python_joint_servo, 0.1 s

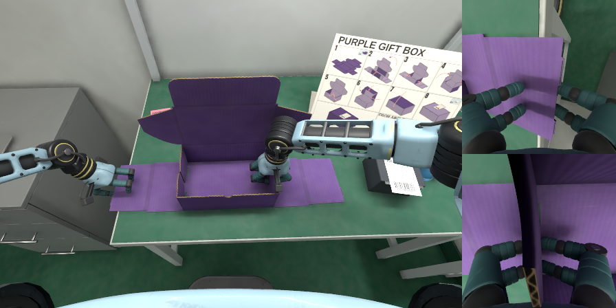R joints 73 32 -106 94 -109 67 156, 436 -114 15, 1 0 -100, -3 100 0, 0, tips 19 -6 108, 19 8 108, -19 7 106, -19 -6 106. L joints 68 69 -108 89 -69 44 96, 412 328 -8, 2 -39 -92, -4 92 -39, 37, tips 18 27 111, 19 -27 111, -19 -27 111, -19 26 111. Torso joints 755. Base. Head 0 57. Camera 121 2 642, 54 0 -84, 0 -100 0
right.servo_j([1.271, 0.566, -1.848, 1.645, -1.895, 1.162, 2.728])
right.gripper.move(0.000)
right.move_thumb(0.019, -0.006, 0.108)
right.move_index(0.019, 0.008, 0.108)
right.move_middle(-0.019, 0.007, 0.106)
right.move_ring(-0.019, -0.006, 0.106)
left.servo_j([1.183, 1.205, -1.884, 1.546, -1.205, 0.773, 1.676])
left.gripper.move(0.037)
left.move_thumb(0.018, 0.027, 0.111)
left.move_index(0.019, -0.027, 0.111)
left.move_middle(-0.019, -0.027, 0.111)
left.move_ring(-0.019, 0.026, 0.111)
torso.move(0.755)
base.move(0.000, 0.000, 0.000)
head.move(0.002, 0.996)

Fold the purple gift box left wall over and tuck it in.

right.servo_j([1.258, 0.557, -1.851, 1.619, -1.887, 1.155, 2.712])
right.gripper.move(0.001)
right.move_thumb(0.019, -0.002, 0.106)
right.move_index(0.019, 0.000, 0.104)
right.move_middle(-0.019, 0.001, 0.104)
right.move_ring(-0.019, -0.001, 0.104)
left.servo_j([1.226, 1.217, -1.895, 1.609, -1.272, 0.788, 1.770])
left.move_ring(-0.019, 0.027, 0.111)
